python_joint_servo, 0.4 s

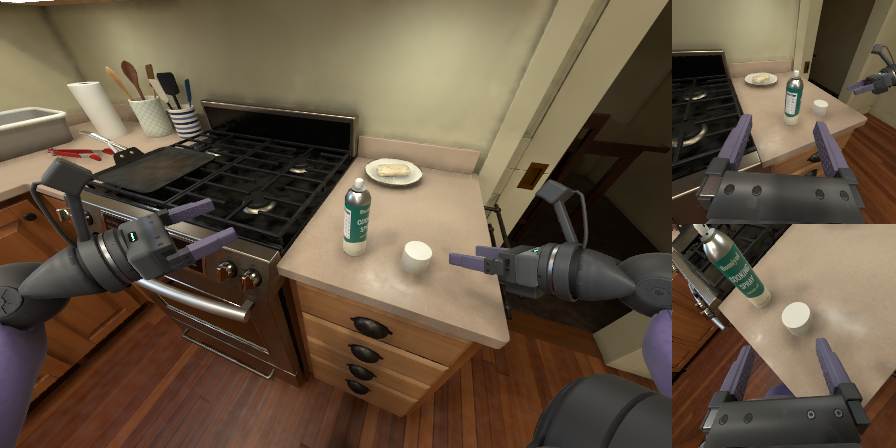R joints -35 31 70 136 -92 72 -4, 251 -339 1041, 83 19 -52, 6 -96 -25, 68. L joints 38 31 -19 110 99 -53 138, 399 21 1122, 31 -95 -3, -95 -31 -7, 68. Torso joints 386. Camera 115 -36 1317, 70 -31 -65, -40 -91 0
right.servo_j([-0.604, 0.547, 1.217, 2.377, -1.608, 1.252, -0.078])
right.gripper.move(0.068)
left.servo_j([0.670, 0.545, -0.336, 1.924, 1.719, -0.919, 2.412])
left.gripper.move(0.068)
torso.move(0.386)

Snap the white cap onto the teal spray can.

right.servo_j([-0.562, 0.745, 0.916, 2.400, -2.032, 1.218, 0.196])
left.servo_j([0.504, 0.288, -0.511, 2.010, 1.017, -0.700, 2.767])
